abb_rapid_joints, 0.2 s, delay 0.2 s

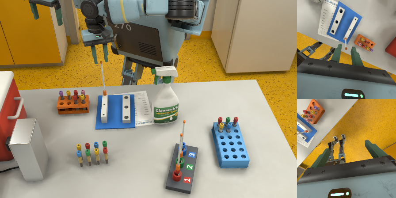R joints 8 136 32 123 136 -79 46, 338 -269 303, 0 0 -100, 0 -100 0, 110. L joints 140 13 -103 103 -67 84 -52, 404 17 229, 11 10 -99, 68 -73 0, 30. Torso joints 469. Base. Camera 1258 617 960, -67 -31 -67, -42 91 0
T_ROB_R: MoveAbsJ [8.0,135.8,32.5,122.6,136.4,-78.5,45.6], vmax, fine, tool0;
T_ROB_R: g_MoveTo 110.0;
T_ROB_L: MoveAbsJ [140.3,12.6,-103.0,103.1,-66.8,84.0,-51.9], vmax, fine, tool0;
T_ROB_L: g_MoveTo 29.9;
Set_torso [469.4];
Set_base [0.0,0.0,0.0];

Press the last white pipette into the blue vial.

T_ROB_L: MoveAbsJ [137.5,12.4,-105.1,105.5,-70.4,81.0,-49.6], vmax, fine, tool0;
Set_base [-0.1,0.1,0.0];
